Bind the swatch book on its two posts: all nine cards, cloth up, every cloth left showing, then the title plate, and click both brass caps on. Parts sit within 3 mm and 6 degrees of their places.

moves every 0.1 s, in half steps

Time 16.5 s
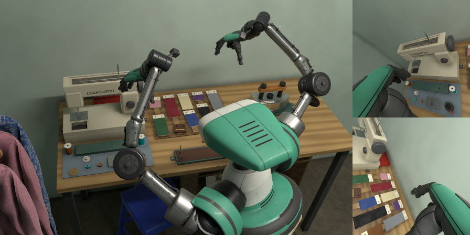C542 R564710577500600501422499563096t515488623i523606624m506606625r490540566l479539560e645714537 L477709508500600500578500437096t515512623i521394624m504394625r487393622l472396602e474715431

L499500502
hold
hold
R504498498
R503500502
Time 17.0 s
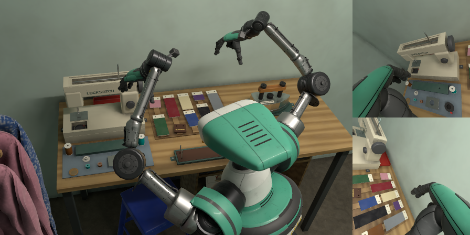C542 R564710577500600500422500563096t515488623i523606624m506606625r490540566l479539560e644714537 L477709508500600500578500437096t515512623i521394624m504394625r487393622l472396602e474715431

R506504506499500502500
R511508509e507508500
R515512514499498502500e511508497
R518514516497498501500e511510497
R521518520496496502500e511514497
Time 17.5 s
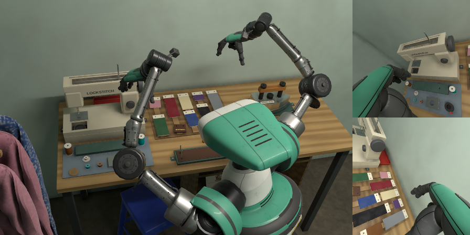C542 R568713580499600498421500562096t515488623i523606624m506606625r490540566l479539560e646716537 L477709508500600500578500437096t515512623i521394624m504394625r487393622l472396602e474715431

R522524525496496502500e513520498
R523530528495496504500e512520500
R523534528495494504500e514524500
R524538526495492504500e513528501
R521544527494492506500e512532503
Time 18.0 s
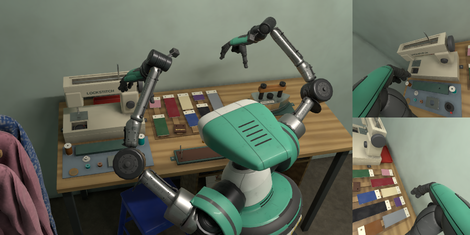C542 R573722587495600493418500557096t515488623i523606624m506606625r490540566l479539560e650722537 L477708508500600500578500437096t515512623i521394624m504394625r487393622l472396602e474715431

R515550528492490505500e510532504
R511554528494488506500e506532506
R506558525494486506500e502532508
R498560522494484506500e502538508
R492562521497482505500e497534512
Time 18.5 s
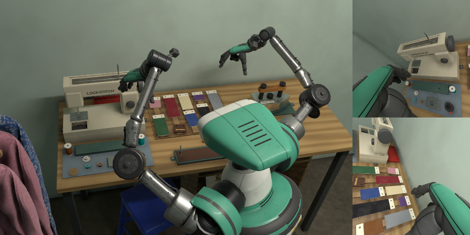C542 R574737594491599487411498546096t515488623i523606624m506606625r490540566l479539560e651732539 L477708508500600500578500437096t515512623i521394624m504394625r487393622l472396602e474715431

R485562517497480505500e495536511
R478564512497480505500e488532516
R470562510499478506500e487532518
R467560508501478506500e484526518
R462554505501476506500e482518517
